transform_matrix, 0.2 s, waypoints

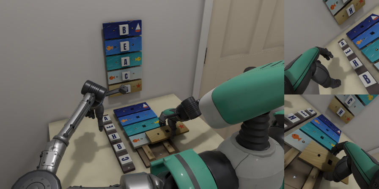R 398 29 1009, 8 -1 -100, 100 1 8, 60, tips 15 9 124, 24 84 125, 6 84 125, -10 42 57, -22 41 51. L 483 302 1084, -1 0 -100, -100 0 1, 73, tips 15 -3 124, 24 -90 125, 6 -91 125, -10 -40 66, -21 -39 59. Base. Camera -214 417 1617, 79 -35 -51, -41 -91 0
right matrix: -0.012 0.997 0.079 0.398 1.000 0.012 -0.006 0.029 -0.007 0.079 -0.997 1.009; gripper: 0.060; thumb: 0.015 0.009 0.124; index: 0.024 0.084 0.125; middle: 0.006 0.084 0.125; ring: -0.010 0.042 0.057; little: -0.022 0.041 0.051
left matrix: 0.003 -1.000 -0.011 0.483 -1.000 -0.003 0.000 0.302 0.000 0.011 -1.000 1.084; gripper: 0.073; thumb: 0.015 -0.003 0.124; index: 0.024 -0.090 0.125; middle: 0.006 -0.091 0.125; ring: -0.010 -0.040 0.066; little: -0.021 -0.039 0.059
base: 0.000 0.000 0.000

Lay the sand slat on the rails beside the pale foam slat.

right matrix: -0.012 0.995 0.095 0.368 1.000 0.012 -0.001 0.068 -0.003 0.095 -0.995 1.007; gripper: 0.045; thumb: 0.017 0.033 0.121; index: 0.023 0.071 0.124; middle: 0.006 0.073 0.123; little: -0.021 0.041 0.052
left matrix: 0.003 -1.000 -0.011 0.483 -1.000 -0.003 -0.001 0.302 0.001 0.011 -1.000 1.084; thumb: 0.015 -0.002 0.124; ring: -0.010 -0.040 0.065; little: -0.021 -0.039 0.060
